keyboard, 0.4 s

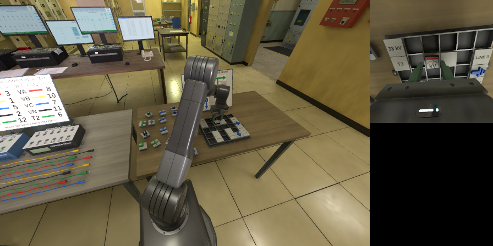R 230 608 677, 0 100 0, 97 0 25, 45. Base. Head -16 43. Camera 1469, 0 69 73, 100 0 0

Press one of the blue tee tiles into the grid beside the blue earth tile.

> a66 r21 s9 q2 x22
